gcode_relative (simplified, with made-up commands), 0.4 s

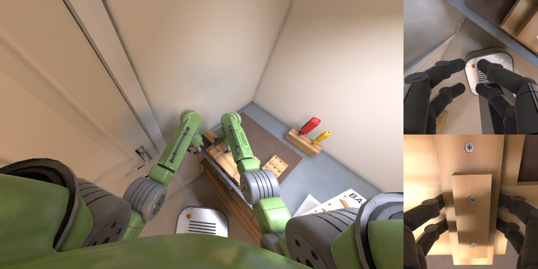R 517 -90 50, 0 0 -100, 70 71 0, 57, tips 18 -35 146, 18 37 146, -18 37 146, -18 -35 146. L 445 86 119, 0 0 -100, -25 -97 0, 14, tips 18 15 147, 18 -15 147, -18 -15 147, -18 15 147. Base. Camera 105 6 793, 55 5 -84, 10 -100 0

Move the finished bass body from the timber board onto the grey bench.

T1 G91 G1 X-2.8 Y-2.4 Z32.6 A0.0 B0.0 C0.0 S41.5
T2 G91 G1 X0.0 Y0.0 Z0.0 A0.0 B0.0 C0.0 S14.1
